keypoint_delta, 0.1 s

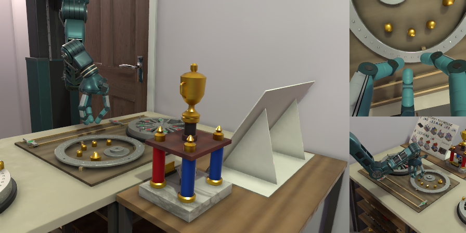R -280 260 957, -3 99 -10, -99 -5 -14, 23, tips 0 -16 153, 28 16 153, -10 6 153. Base. Camera 353, 1 24 97, 100 -5 0

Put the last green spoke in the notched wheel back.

R440500484504500493495499494i500500500m500500500
